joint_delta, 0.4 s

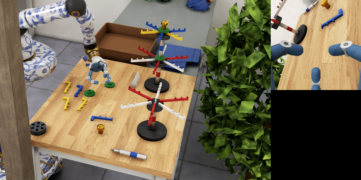R joints 0 60 36 121 72 -96 157, 515 11 102, 58 -73 -37, -35 19 -92, 49, tips 0 -33 134, 28 16 134, -28 16 134. Torso joints 588. Base. Camera 1036 -1544 1132, -19 82 -55, 96 27 7

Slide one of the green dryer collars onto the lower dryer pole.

R419539560428529494523501t500500499i500500500m500500500 B500500500
